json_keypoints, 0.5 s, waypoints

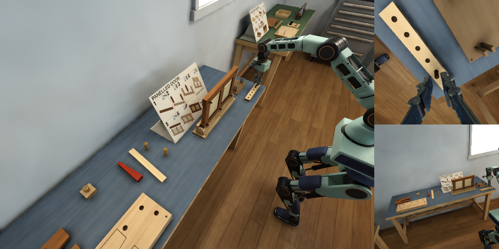R 624 -254 72, -7 -16 -98, 94 -34 -1, 21. Base. Camera 426 953 835, 37 -56 -74, -83 -56 1
{"arm": {"points": [631.6, -235.0, 189.9, 604.4, -247.5, 71.9, 642.9, -261.5, 71.6]}, "base": [0.0, 0.0, 0.000]}

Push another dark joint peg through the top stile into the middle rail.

{"arm": {"points": [631.4, -234.5, 169.1, 605.2, -247.3, 50.9, 643.7, -261.3, 51.0]}, "base": [-0.2, 0.0, 0.000]}
